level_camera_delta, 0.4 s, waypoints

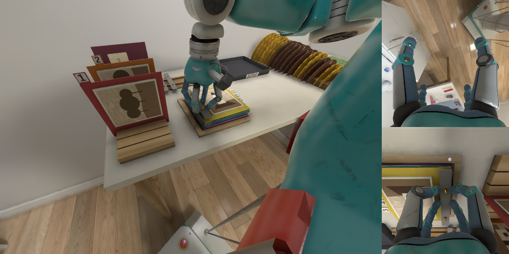R 26 215 295, 0 100 0, -93 0 37, 29, tips 0 -21 122, 22 0 122, 0 22 122, -21 0 123. L -519 -99 -222, 0 100 -1, 71 1 71, 126, tips 0 73 123, 73 0 123, 0 -73 123, -73 0 123. Base. Head -45 46. Camera 247, 0 72 70, 100 0 0

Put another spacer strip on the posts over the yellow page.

R499506499500500500485t500502499i496500499m500496499r505500498 B500500500 E501500
